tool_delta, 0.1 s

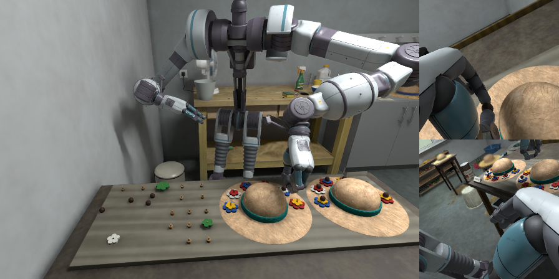R -85 339 1051, 58 62 53, 65 4 -76, 119, tips 21 -14 152, 30 130 154, 6 130 155. L 251 433 572, -13 99 -6, -8 4 100, 2, tips 24 -41 132, 27 -72 135, 9 -56 79. Base. Camera 541, 0 41 91, 100 1 0

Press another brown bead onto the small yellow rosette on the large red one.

R500500500500500500500t500500500 L449512517500500500498t501488495i502512493m500500500 B500500500
